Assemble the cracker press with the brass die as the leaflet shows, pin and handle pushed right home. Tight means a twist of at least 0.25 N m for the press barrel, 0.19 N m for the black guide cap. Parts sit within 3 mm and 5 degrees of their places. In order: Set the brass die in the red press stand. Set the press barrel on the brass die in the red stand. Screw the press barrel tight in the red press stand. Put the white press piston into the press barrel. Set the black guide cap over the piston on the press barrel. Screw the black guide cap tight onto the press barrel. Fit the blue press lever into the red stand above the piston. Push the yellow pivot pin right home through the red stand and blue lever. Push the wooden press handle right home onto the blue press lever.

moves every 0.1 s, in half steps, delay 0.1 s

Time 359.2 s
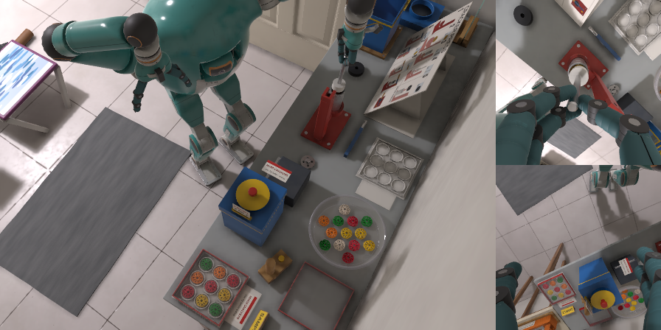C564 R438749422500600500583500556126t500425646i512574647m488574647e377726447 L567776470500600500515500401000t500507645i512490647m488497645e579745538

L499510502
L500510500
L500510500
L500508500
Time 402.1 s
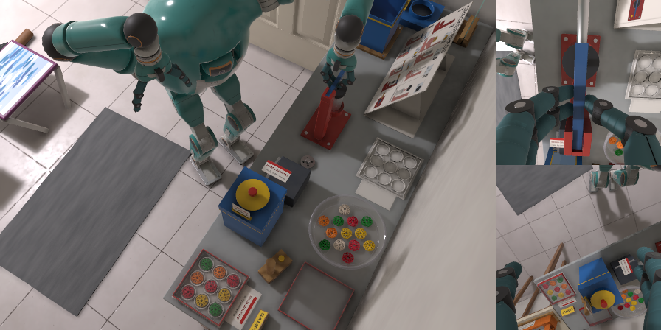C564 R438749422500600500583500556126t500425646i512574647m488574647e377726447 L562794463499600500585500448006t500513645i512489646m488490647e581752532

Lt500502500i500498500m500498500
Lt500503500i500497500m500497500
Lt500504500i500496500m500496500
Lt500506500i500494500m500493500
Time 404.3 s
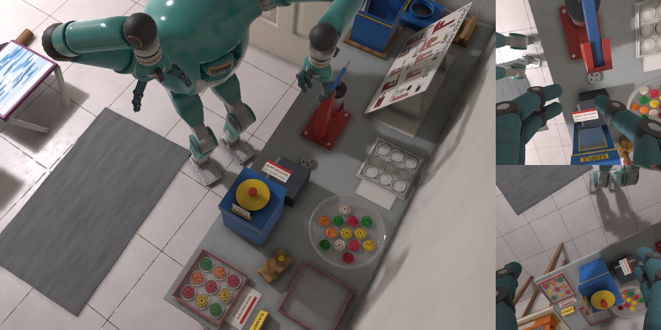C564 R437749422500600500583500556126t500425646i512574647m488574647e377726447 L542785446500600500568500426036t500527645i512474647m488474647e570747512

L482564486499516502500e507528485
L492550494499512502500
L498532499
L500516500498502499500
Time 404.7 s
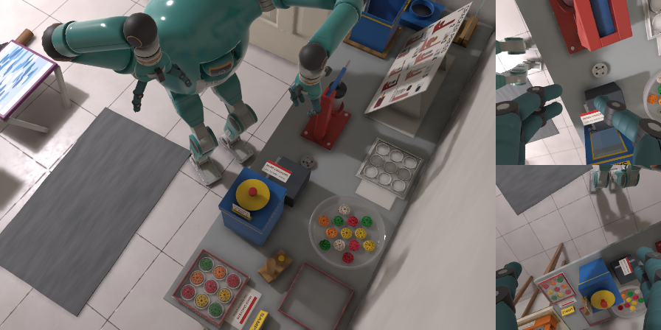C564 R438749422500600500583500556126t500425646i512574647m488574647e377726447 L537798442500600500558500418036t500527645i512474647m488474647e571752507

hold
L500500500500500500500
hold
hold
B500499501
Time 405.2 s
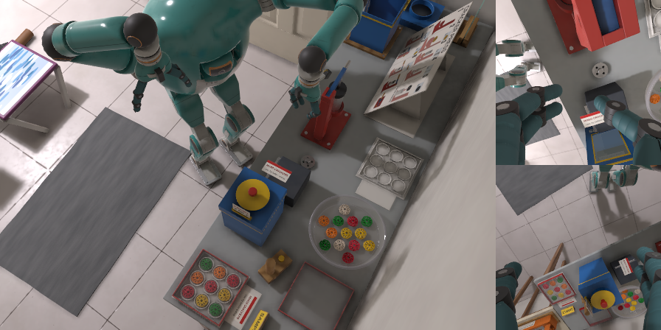C564 R438749422500600500583500556126t500425646i512574647m488574647e377726447 L537800442500600500557500418036t500527645i512474647m488474647e571753507

B501497503
B501494504
B501492506
B502490508
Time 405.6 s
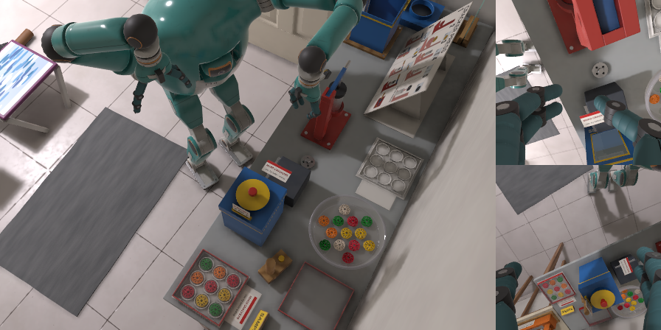C564 R438749421500600500582500557126t500425646i512574647m488574647e377726445 L537800442500600500558500418036t500527645i512474647m488474647e570753507

B503488510
B503485511
B503483513
B504482515
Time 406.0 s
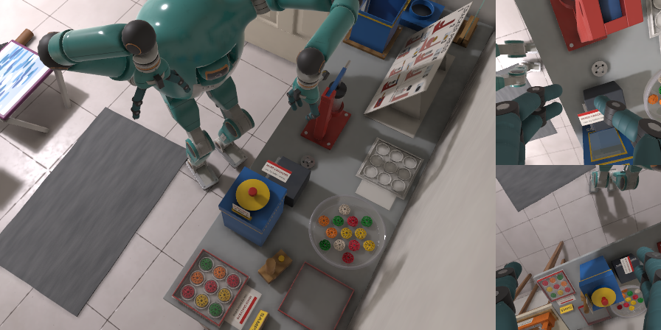C564 R437749417500600500581500559126t500425646i512574647m488574647e376726439 L536800441500600499560500420036t500527645i512474647m488474647e567753507

B504480517
B505478518
B505476519
B505474520
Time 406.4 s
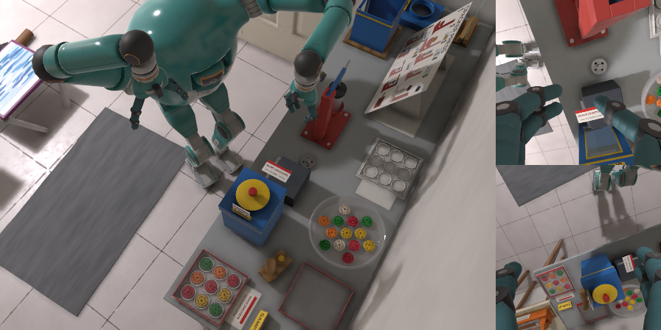C564 R437749409500600500577500564126t500425646i512574647m488574647e374726429 L534800438500600499564500423036t500527645i512474647m488474647e562753506

B506472522
B506470523
B507469525
B507468526
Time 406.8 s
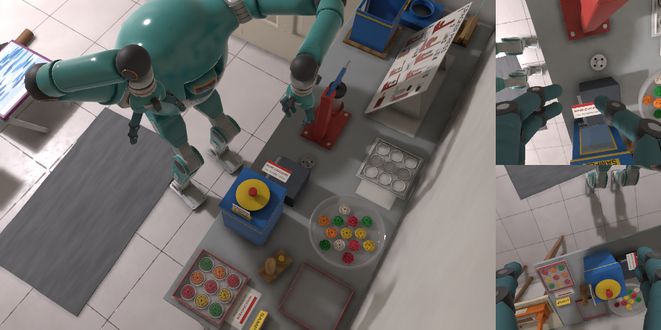C564 R436749401500600500573500568126t500425646i512574647m488574647e373726415 L532800436500600499569500427036t500527645i512474647m488474647e555753505

B507467527
B507466527
B508465528
B508463529
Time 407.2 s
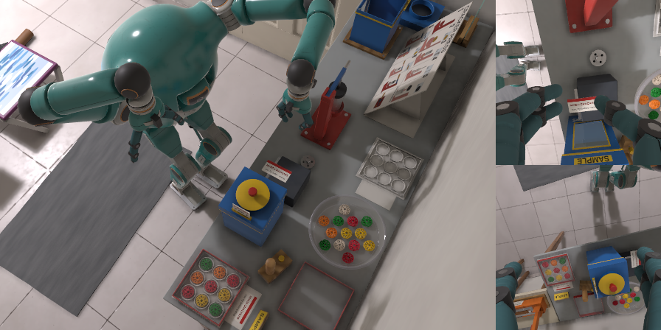C564 R437749387500600500567500575126t500425646i512574647m488574647e372726399 L529800431500600499575500434036t500527645i512474647m488474647e547753503

B508462530
B508462531
B509461531
B509461531
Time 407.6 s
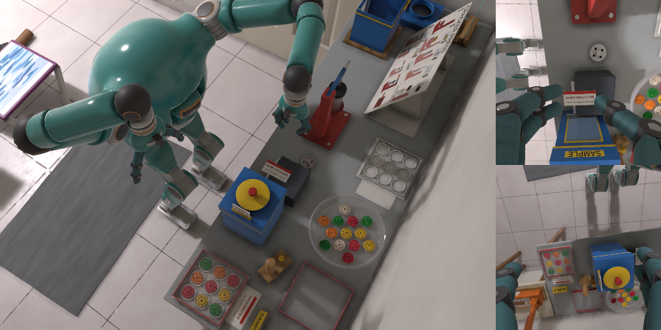C564 R439749374500600500559500581126t500425646i512574647m488574647e374726380 L526800426500600500581500441036t500527645i512474647m488474647e538753499

B509460532
B509460532
B509460532
B508460532
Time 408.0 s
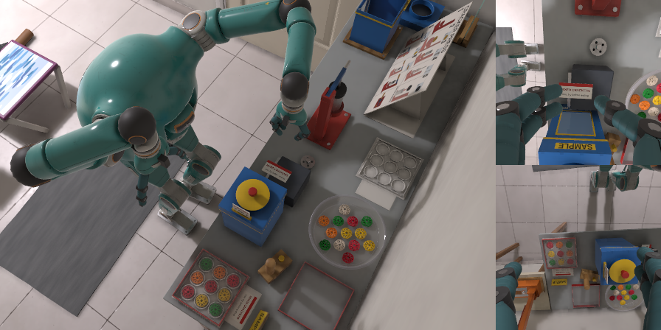C564 R442749361500600500551500586126t500425646i512574647m488574647e377726360 L524800421500600500586500449036t500527645i512474647m488474647e529753495

B508460532
B509461531
B509462530
B508462530
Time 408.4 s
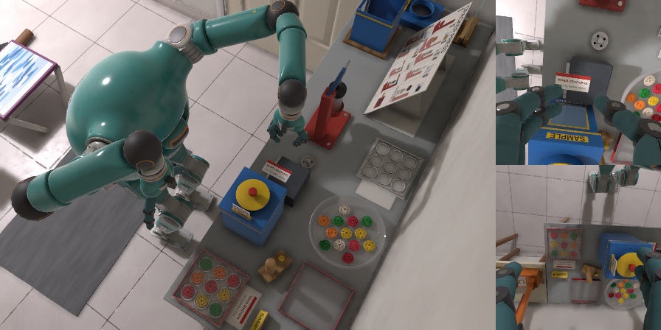C564 R447749347500600500543500590126t500425646i512574647m488574647e382726340 L523800415500600500591500458036t500527645i512474647m488474647e520753490

B508462530
B508463530
B508464529
B508465528
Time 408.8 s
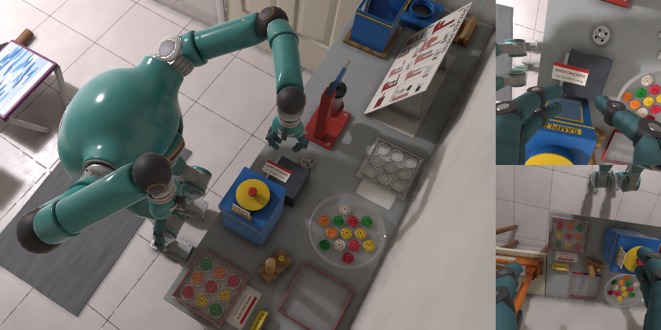C564 R453749336500600500534500594126t500425646i512574647m488574647e388726322 L522800410500600500594500466036t500527645i512474647m488474647e512753484

B507467527
B507468526
B506469525
B506470523
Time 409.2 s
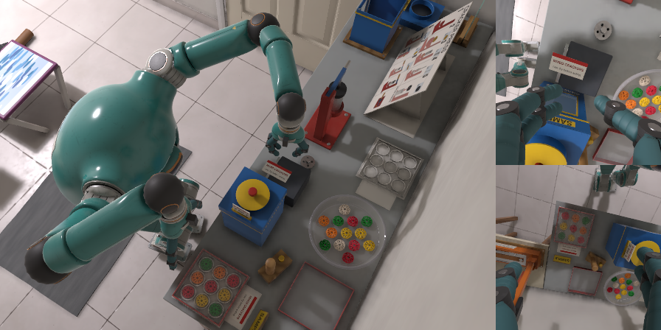C564 R459749326500600500526500596126t500425646i512574647m488574647e396726307 L521800406500600500597500474036t500527645i512474647m488474647e506753478

B506472522
B506474521
B505475520
B504477518
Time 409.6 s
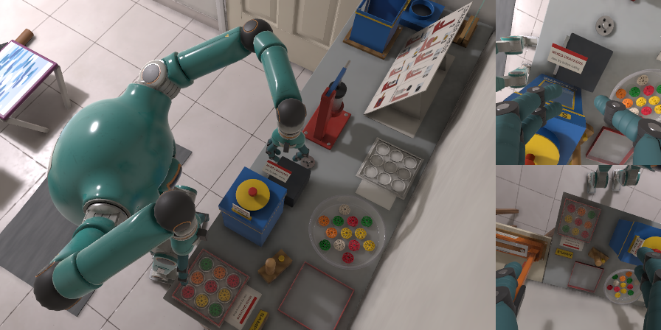C564 R464749318500600500520500598126t500425646i512574647m488574647e403726294 L521800402500600500598500481036t500527645i512474647m488474647e501753473

B504479516
B504482514
B504484513
B503486512
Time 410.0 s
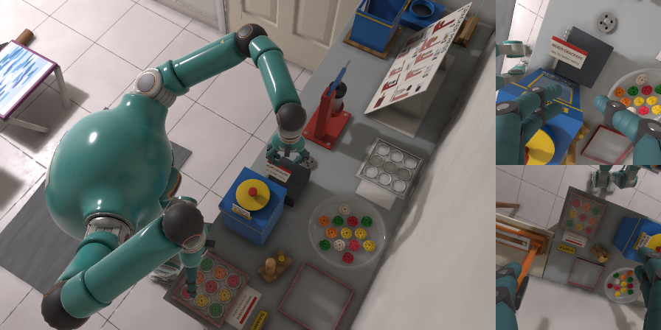C564 R468749312500600500515500599126t500425646i512574647m488574647e408726285 L521800399500600500599500485036t500527645i512474647m488474647e497753468

B502488510
B502489508
B502492506
B501494505
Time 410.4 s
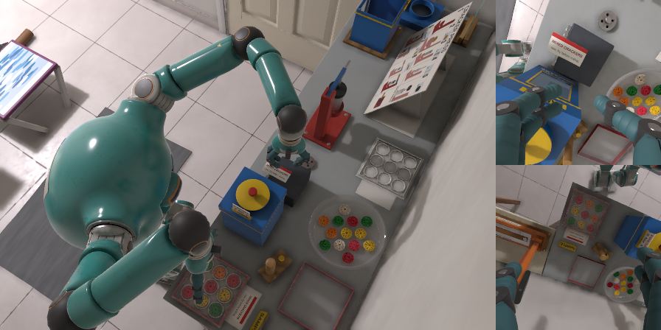C564 R470749309500600500513500599126t500425646i512574647m488574647e412726280 L521800397500600500599500488036t500527645i512474647m488474647e495753466

hold
hold
hold
hold
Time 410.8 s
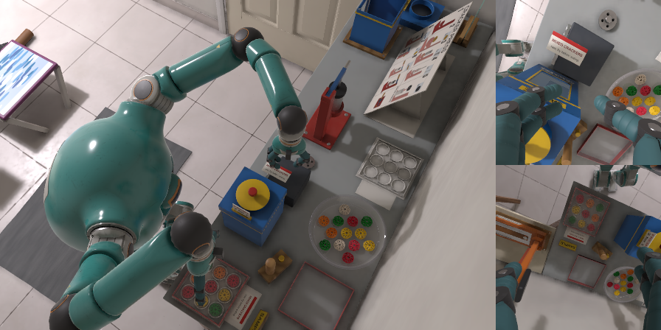C564 R471749308500600500512500599126t500425646i512574647m488574647e413726279 L522800397500600500599500489036t500527645i512474647m488474647e495753465

hold
hold
hold
L501500498
L507500490500502500500
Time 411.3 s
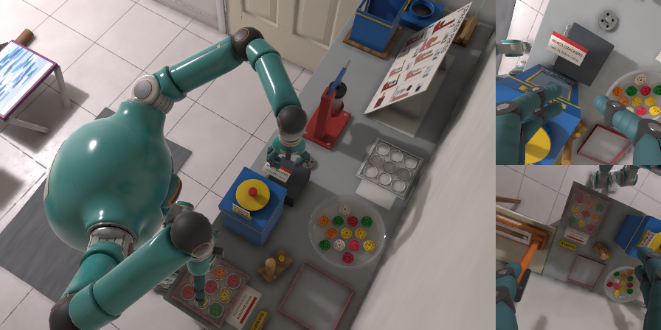C564 R471749308500600500512500599126t500425646i512574647m488574647e413726279 L522800397500600500599500489036t500527645i512474647m488474647e495753465

L513502480500506500500
L525504459500512500500
L534506439500518500500
L538510416500526500500
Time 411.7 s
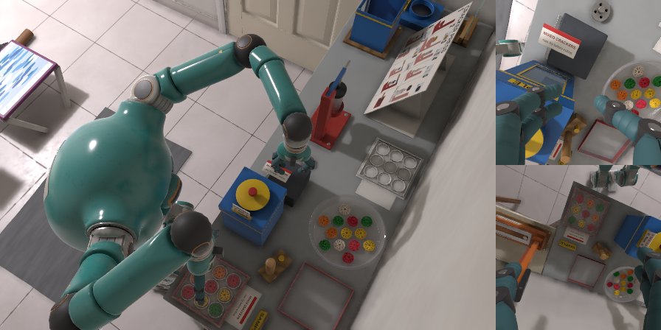C564 R471749309500600500512500599126t500425646i512574647m488574647e413726279 L526800390500600500598500482036t500527645i512474647m488474647e496754459

L538516401501534498500
L528524394501540498500
L513530392501544498500
L496534397499542497500
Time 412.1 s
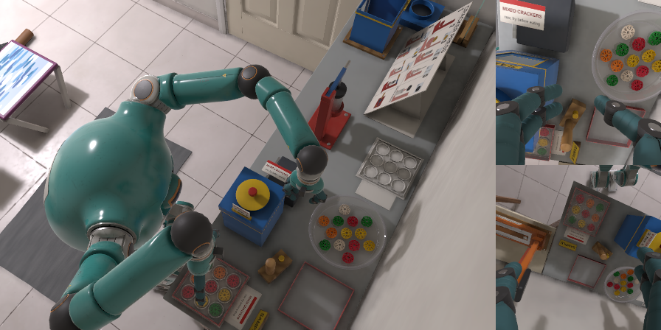C564 R471749308500600500512500599126t500425646i512574647m488574647e413726279 L532803372499600500592501461036t500527645i512474647m488474647e499758436

L482538404498540499500
L467542413498538499500
L456546417498536499500
L453542429501528498500
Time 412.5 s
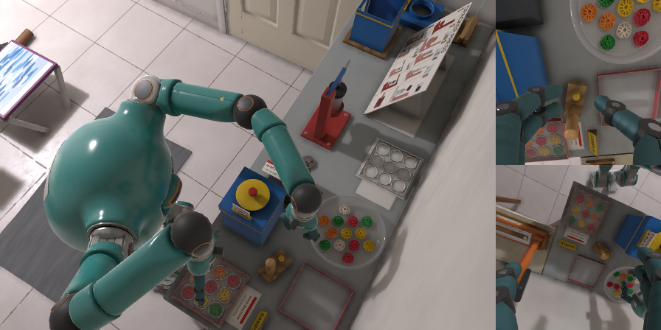C564 R471749308500600500512500599126t500425646i512574647m488574647e413726279 L528813348500600500573500432036t500527645i512474647m488474647e496763416

L456538443500522500500
L467526461498514499500
L481516478498508499500
L491506491
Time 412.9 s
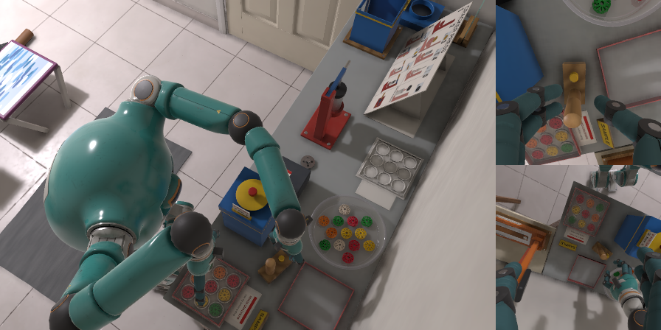C564 R471749308500600500512500599126t500425646i512574647m488574647e413726279 L519820337500600500563500422036t500527645i512474647m488474647e492768406

hold
hold
hold
L499510502
L498526505
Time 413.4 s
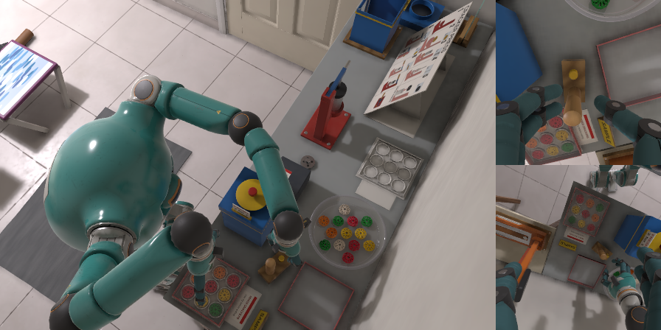C564 R471749308500600500512500599126t500425646i512574647m488574647e413726279 L519821336500600500562500422036t500527645i512474647m488474647e492768406

L499546508502500501500
L499556508
L498548505
L498532504
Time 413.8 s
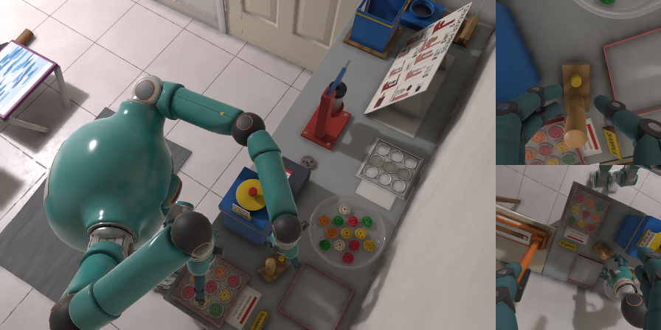C564 R471749308500600500512500599126t500425646i512574647m488574647e413726279 L518831338500600500562501422036t500527645i512474647m488474647e494772408

L500516500
hold
L500500500
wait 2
L500502500500504500500
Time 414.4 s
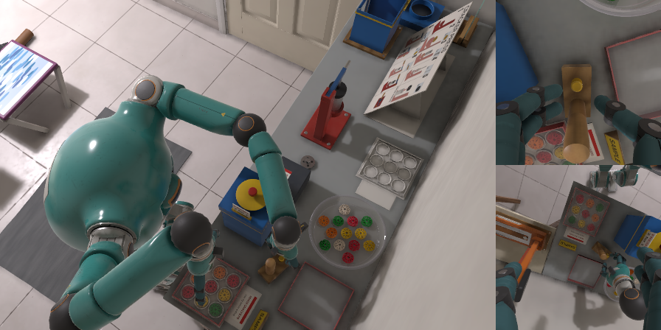C564 R471749308500600500512500599126t500425646i512574647m488574647e413726279 L518834338500600500562500422036t500527645i512474647m488474647e495774408

L500506500500510500500
L500512500500520500500
L500516500500530500500
L500520500500538500500
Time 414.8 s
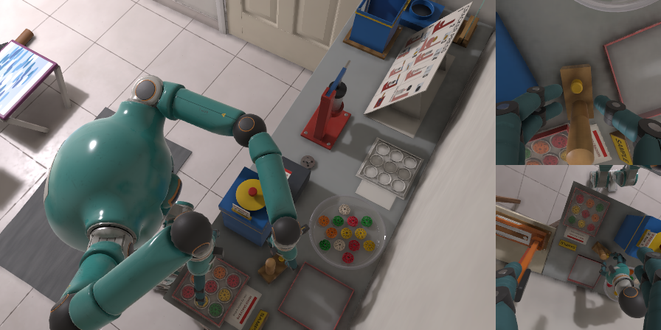C564 R471749308500600500512500599126t500425646i512574647m488574647e413726279 L518836338500600500553500415036t500527645i512474647m488474647e495775408

L500524500500538500500t500496500i500504500m500505500
L500532500500526500500t500496499i500503499m500504499
L500536500500512500500t500488496i500510497m500510497
L498532499t500496500i500505500m500505500
